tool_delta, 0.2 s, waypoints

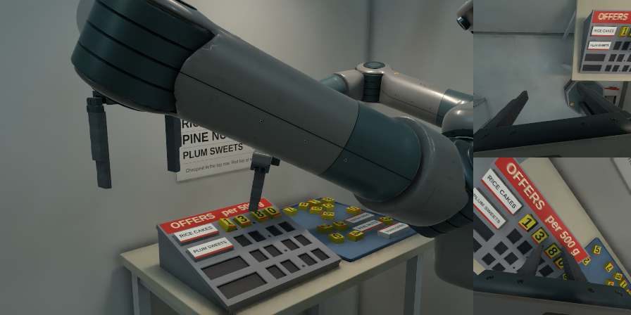R 43 367 1179, -16 97 19, 17 -16 97, 47. L -163 175 739, 0 100 0, 68 0 73, 128. Base. Camera 510, 0 20 98, 100 2 0

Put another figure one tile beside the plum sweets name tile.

R470579501501497539500 L500500500500500500500 B500500500
